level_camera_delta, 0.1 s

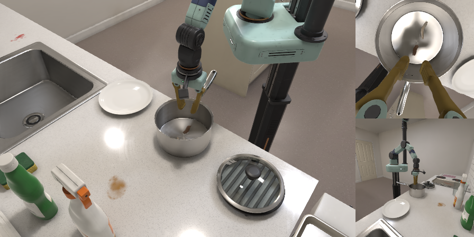R 27 543 579, 0 100 0, -90 0 44, 24. Camera 666, 0 72 70, 100 1 0

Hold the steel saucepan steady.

R499506500500501500499
